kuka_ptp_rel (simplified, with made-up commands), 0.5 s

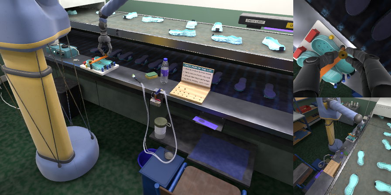R joints 87 32 -125 108 -55 -13 -131, 631 -159 863, 0 1 -100, 40 -92 -1, 20, tips 0 -22 177, 15 20 179, -15 21 179. Torso joints 909. Base. Camera -1010 -1080 1562, 80 24 -55, 30 -95 1

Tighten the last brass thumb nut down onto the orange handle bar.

PTP_REL {A1 -4.36, A2 1.93, A3 6.92, A4 -0.98, A5 -5.30, A6 -1.53, A7 50.29}
GRIP(1.5)
SET_thumb({thumb_x 0.0, thumb_y 8.2, thumb_z -3.2})
SET_index({index_x 0.0, index_y -8.1, index_z -2.5})
SET_middle({middle_x 0.0, middle_y -3.2, middle_z -3.1})
